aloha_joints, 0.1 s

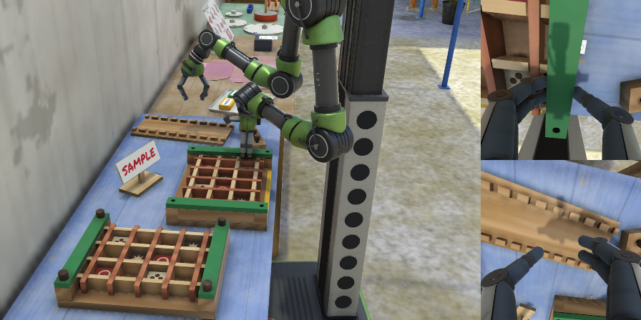R joints 32 -4 118 25 -83 144, 438 -391 150, -1 0 -100, -99 -15 1, 48, tips 0 -33 145, 12 32 147, -12 32 147. L joints -51 -19 121 27 -73 132, 240 -44 80, 3 2 -100, -12 -99 -2, 30, tips 0 23 144, 12 -24 146, -12 -24 146. Torso joints 720. Base. Camera 321 1598 914, -3 -88 -47, -100 3 1
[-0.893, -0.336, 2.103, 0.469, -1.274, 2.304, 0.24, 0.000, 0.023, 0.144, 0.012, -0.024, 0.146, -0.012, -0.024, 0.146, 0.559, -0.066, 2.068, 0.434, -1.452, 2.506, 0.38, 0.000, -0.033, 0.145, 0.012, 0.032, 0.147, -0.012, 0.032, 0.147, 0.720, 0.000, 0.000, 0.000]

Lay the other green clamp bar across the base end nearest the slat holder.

[-0.893, -0.339, 2.102, 0.469, -1.270, 2.302, 0.12, 0.000, 0.001, 0.136, 0.012, -0.003, 0.138, -0.012, -0.004, 0.138, 0.559, -0.066, 2.068, 0.434, -1.452, 2.506, 0.38, 0.000, -0.032, 0.146, 0.012, 0.033, 0.147, -0.012, 0.031, 0.147, 0.720, 0.000, 0.000, 0.000]
